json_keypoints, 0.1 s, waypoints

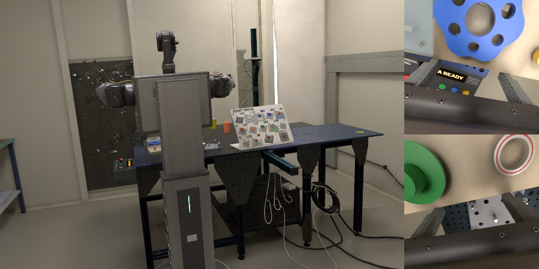R 544 -245 96, 0 -2 -100, 100 8 -1, 101. L 515 124 96, 0 2 -100, -100 -8 0, 102. Base. Camera -1537 272 574, 95 -25 -20, -27 -96 -7
{"right": {"points": [544.2, -241.8, 215.7, 483.2, -249.5, 96.1, 603.9, -239.7, 95.3]}, "left": {"points": [515.0, 121.3, 215.5, 454.1, 119.1, 95.6, 575.2, 129.0, 95.5]}, "base": [0.0, 0.0, 0.000]}

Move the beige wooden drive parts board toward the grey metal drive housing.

{"right": {"points": [542.9, -227.7, 223.4, 482.3, -228.1, 103.3, 603.2, -217.9, 103.6]}, "left": {"points": [514.0, 108.7, 222.8, 454.7, 98.4, 102.5, 575.7, 109.6, 103.3]}, "base": [8.5, -0.1, -0.020]}
